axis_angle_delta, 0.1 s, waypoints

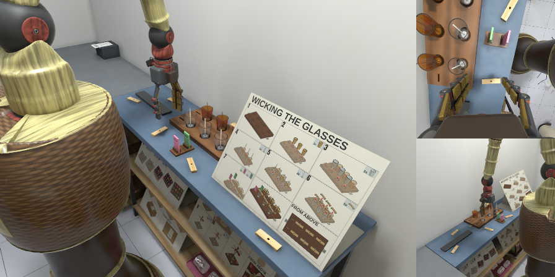R 443 -15 109, 0 -1 -100, -100 9 0, 84. Camera -273 -730 666, 66 49 -57, 60 -80 1

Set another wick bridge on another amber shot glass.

position: -1.6 3.8 -6.1; rotation: 0.92 -0.28 0.29 0.5
